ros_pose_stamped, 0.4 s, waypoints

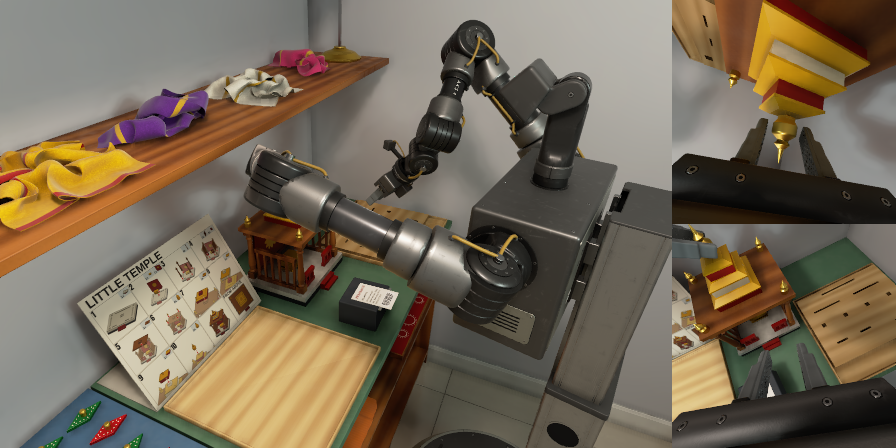R 488 -94 309, 64 -4 -77, -6 -100 0, 34. L 721 -2 322, 35 -74 -58, 90 43 0, 43. Base. Camera -89 866 884, 51 -69 -51, -80 -60 0
right_pose: {position: {x: 0.4876, y: -0.0945, z: 0.3091}, orientation: {x: 0.940, y: -0.028, z: 0.340, w: 0.009}}
right_gripper: {position: 0.0339}
left_pose: {position: {x: 0.7212, y: -0.0015, z: 0.3218}, orientation: {x: 0.473, y: 0.751, z: -0.246, w: 0.388}}
left_gripper: {position: 0.0426}
base: {forward: 0.0000, left: 0.0000, turn_left: 0.000}

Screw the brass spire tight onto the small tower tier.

right_pose: {position: {x: 0.4874, y: -0.0949, z: 0.3093}, orientation: {x: 0.940, y: -0.028, z: 0.341, w: 0.009}}
left_pose: {position: {x: 0.7215, y: -0.0016, z: 0.3226}, orientation: {x: 0.286, y: 0.841, z: -0.150, w: 0.435}}
base: {forward: 0.0000, left: 0.0000, turn_left: 0.001}
